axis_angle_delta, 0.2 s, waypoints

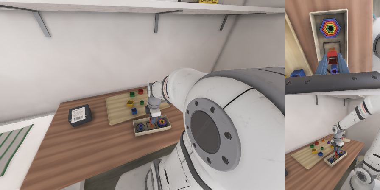R 331 -61 74, 0 0 -100, -99 12 0, 24. Base. Camera 5 121 560, 74 -27 -62, -34 -94 0

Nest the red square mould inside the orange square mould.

position: -0.1 0.0 -1.9; gripper: 2.3
